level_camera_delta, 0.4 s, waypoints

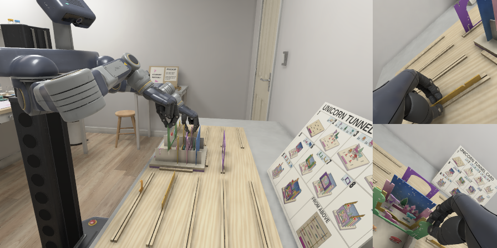R -61 229 747, 10 100 -1, 98 -10 -14, 0, tips 15 42 124, 24 54 126, 7 54 125, -10 43 56, -22 41 51. L 25 364 1064, 6 100 -1, -99 6 15, 5, tips 15 -36 124, 24 -57 125, 7 -56 125, -10 -40 66, -21 -39 60. Base. Camera 1197, 0 29 96, 100 -1 0

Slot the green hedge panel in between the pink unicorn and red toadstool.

R500522500501499500500t501511496i498494498m499494497r500500500l500500500 L500500500500500500495t500499500i500507500m500504499r500500499l500500500
